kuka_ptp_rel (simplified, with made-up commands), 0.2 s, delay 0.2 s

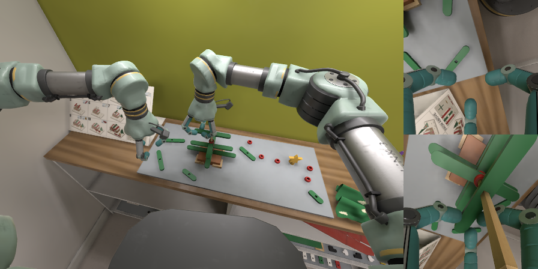R joints 94 4 -93 76 -114 102 48, 520 60 136, -4 8 -100, -99 15 5, 22, tips 0 -21 132, 14 9 130, -16 9 132. L joints 103 47 -103 119 -115 100 -137, 431 219 139, 0 0 -100, -100 -7 0, 43, tips 0 29 133, 25 -14 133, -25 -15 133. Torso joints 254. Base. Camera 106 10 566, 69 7 -72, 11 -99 0

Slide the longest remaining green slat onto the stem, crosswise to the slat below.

R: PTP_REL {A1 0.01, A2 -0.10, A3 -0.01, A4 -0.14, A5 0.01, A6 0.00, A7 -0.04}
R: GRIP(25.3)
R: SET_thumb({thumb_x 0.0, thumb_y -3.9, thumb_z 0.7})
R: SET_index({index_x 2.0, index_y 3.5, index_z 0.5})
R: SET_middle({middle_x -3.0, middle_y 2.6, middle_z 0.6})
